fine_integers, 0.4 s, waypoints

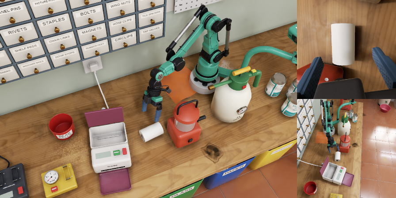R 337 -150 112, 43 3 -90, -47 -84 -25, 76. Camera 954 99 1123, -55 -23 -81, -38 93 -1
33685,-14966,11244,-28110,8092,-6322,7578

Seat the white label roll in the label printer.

32761,-12589,8707,-26724,10214,-5953,7578
